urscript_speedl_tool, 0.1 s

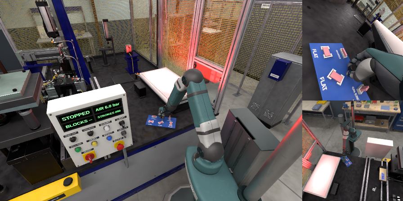R 80 843 927, 0 100 0, -33 0 94, 8, tips 16 37 123, 25 61 125, 7 58 124. Base. Camera 871, -1 58 81, 100 1 0

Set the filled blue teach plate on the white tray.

speedl(in_tool([-0.004, -0.001, -0.046, 0.00, 0.00, 0.00]), a=5)
rq_move(255)
set_thumb([0.000, 0.000, 0.000])
set_index([0.000, 0.000, 0.000])
set_middle([0.000, 0.000, 0.000])
set_base([0.000, 0.000, 0.00])
